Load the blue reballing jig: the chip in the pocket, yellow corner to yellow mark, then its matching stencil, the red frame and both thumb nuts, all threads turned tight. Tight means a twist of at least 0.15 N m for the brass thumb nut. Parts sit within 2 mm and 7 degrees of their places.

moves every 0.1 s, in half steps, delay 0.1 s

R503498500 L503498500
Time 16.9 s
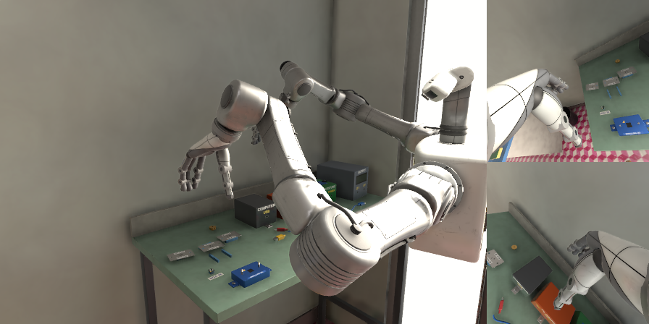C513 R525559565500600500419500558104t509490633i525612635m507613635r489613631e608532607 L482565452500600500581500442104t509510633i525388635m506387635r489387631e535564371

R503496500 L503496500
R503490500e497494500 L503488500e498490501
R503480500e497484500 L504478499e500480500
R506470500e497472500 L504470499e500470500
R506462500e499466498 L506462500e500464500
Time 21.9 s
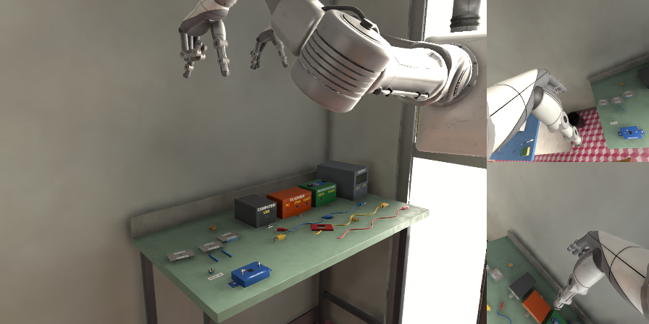C513 R525492565500600500419500558104t509490633i525612635m507613635r489613631e608465607 L481499452500600500582500442068t509507634i516393636m506453580r489457572e535498371

L502560509503490500500t501490500i500507499
L500584513503488500500t502490498i500508499
L500600516503486500500t502490495i500509496
L500610518503484500500t502490491i500510492
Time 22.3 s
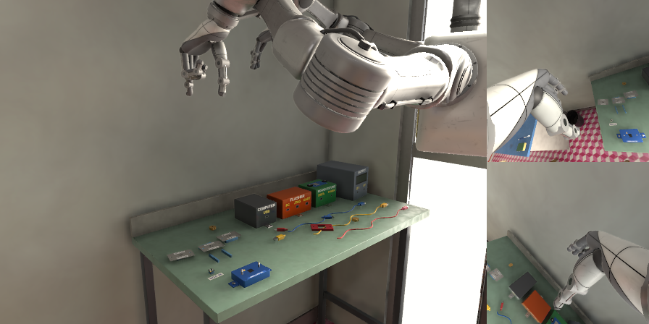C513 R525492565500600500419500558104t509490633i525612635m507613635r489613631e608465607 L481511454500600501585500448050t511494634i516403635m506453580r489456571e535506371

L499612517504482499500t502490490i500510490
L499612517504482499500t502490493i500509492
L500612518503484500500t502490497i501509496
L500612518504484502500i501510498
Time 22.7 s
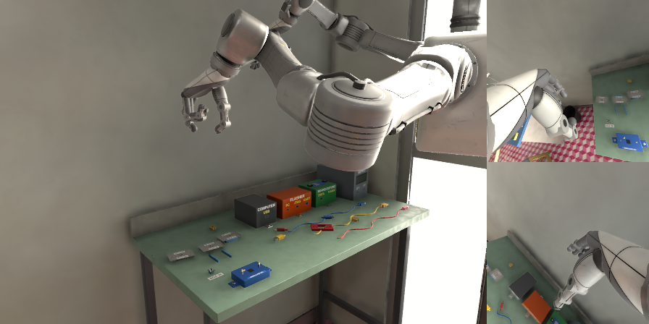C513 R525492565500600500419500558104t509490633i525612635m507613635r489613631e608465607 L480534458501600504591501458030t514481623i516417625m506453580r489456571e538519370

L499612517504482502500i501510500
L499612517504482502500i501505500
L499612517504484502500t501497500i501505500
L499612517503484500500
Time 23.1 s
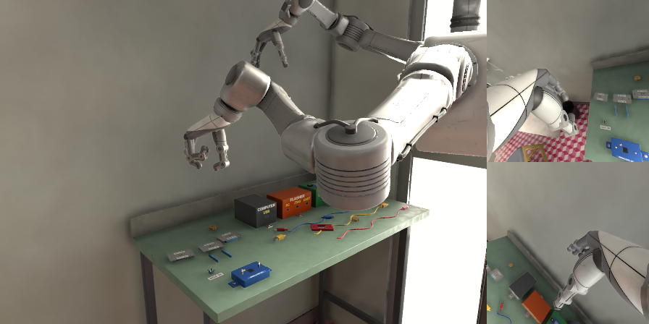C513 R525492565500600500419500558104t509490633i525612635m507613635r489613631e608465607 L479558461500600507595502470018t516474622i518428624m506453580r489456571e541534373

L499610517503482500500t501495500i500504500
L500600516503484503500t501495500i500502500
L500586513503486503500t500498499i500502499
L501564510501490502500t501495499i501506498m500500498r500500498
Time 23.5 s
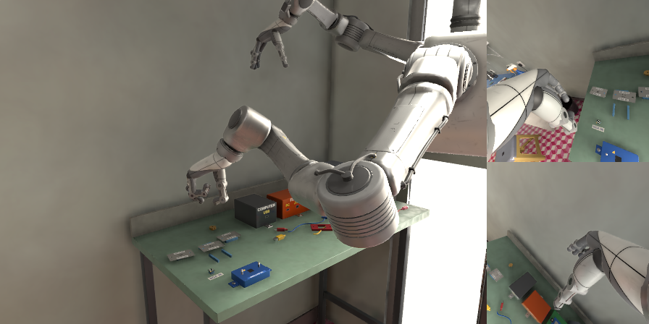C513 R525492565500600500419500558104t509490633i525612635m507613635r489613631e608465607 L478581465499600509598503482011t516469622i518431624m506453580r489456571e546551379

L502542506501494502500t500498500i500501500m501500500r500501500
L503520503501496502500i499499501m500500501r500500501
Li499497501r500500501
L503500500
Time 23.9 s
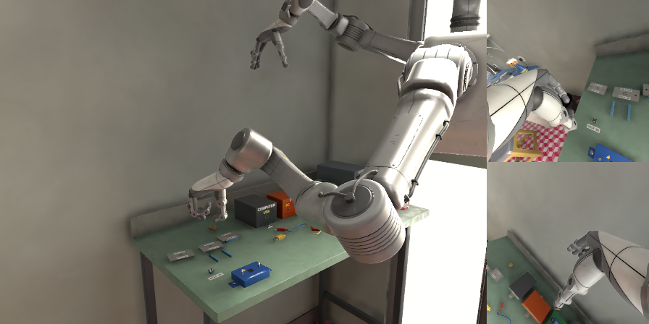C513 R525492565500600500419500558104t509490633i525612635m507613635r489613631e608465607 L477592466498600510599504487007t517466622i518433623m507453580r489457571e549558382

hold
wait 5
L503494500
hold
hold
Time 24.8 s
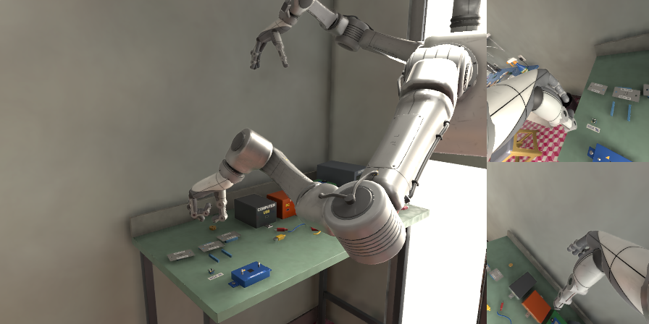C513 R525492565500600500419500558104t509490633i525612635m507613635r489613631e608465607 L477592466498599510599504487008t517467622i518432624m507453580r489457572e549558382

hold
L504502502500496500500
L505510503500490500500
L508520506500482500500
L506530508500474500500
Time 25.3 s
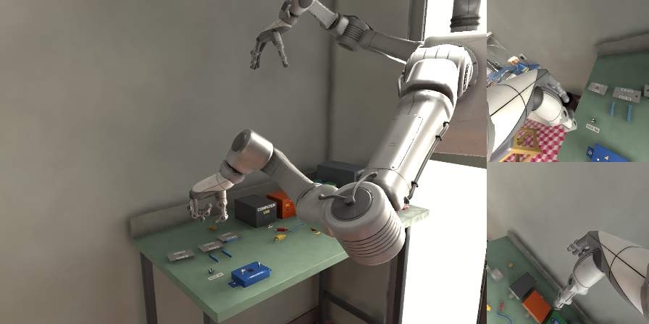C513 R525492565500600500419500558104t509490633i525612635m507613635r489613631e608465607 L478593467498599510599503490008t517467622i518432624m507453580r489457572e549559383

L506542510500464500500
L508550512500456500500
L509556511498452501500
L508562509498448501500
